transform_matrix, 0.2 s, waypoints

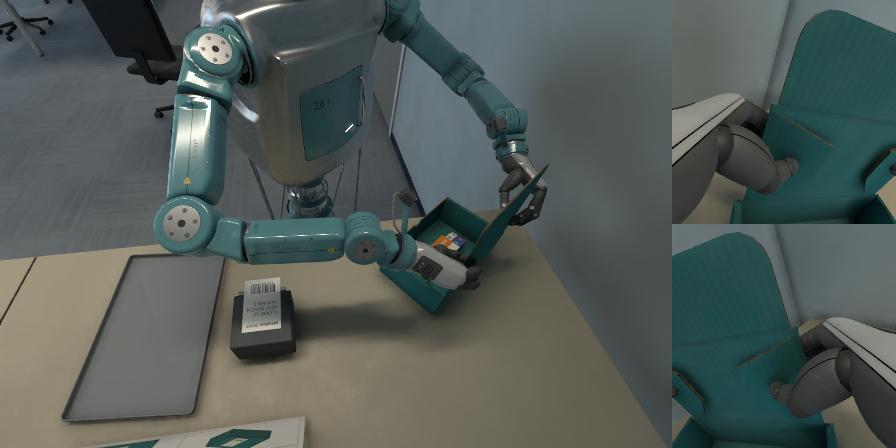R 590 -87 956, 14 83 -53, 99 -16 0, 2, tips 15 42 120, 24 58 123, 4 60 123. L 593 75 956, 11 -84 -53, -99 -14 0, 2, tips 15 -42 121, 24 -58 124, 4 -60 124. Base. Camera 645 -483 1464, -45 43 -78, 69 72 0
right matrix: 0.089 0.987 0.137 0.590 0.527 -0.163 0.834 -0.087 0.845 -0.002 -0.535 0.956; gripper: 0.002; thumb: 0.015 0.042 0.120; index: 0.024 0.058 0.123; middle: 0.004 0.060 0.123
left matrix: 0.072 -0.991 0.115 0.593 -0.526 -0.136 -0.840 0.075 0.848 0.000 -0.530 0.956; gripper: 0.002; thumb: 0.015 -0.042 0.121; index: 0.024 -0.058 0.124; middle: 0.004 -0.060 0.124
base: 0.000 0.000 0.000

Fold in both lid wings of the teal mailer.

right matrix: 0.082 0.988 0.132 0.589 0.525 -0.155 0.837 -0.082 0.847 0.000 -0.531 0.956; gripper: 0.000; thumb: 0.019 0.066 0.108; index: 0.020 0.039 0.115; middle: 0.005 0.051 0.120
left matrix: 0.067 -0.992 0.108 0.591 -0.522 -0.127 -0.843 0.069 0.850 0.000 -0.527 0.957; gripper: 0.000; thumb: 0.020 -0.065 0.110; index: 0.020 -0.039 0.116; middle: 0.005 -0.050 0.119
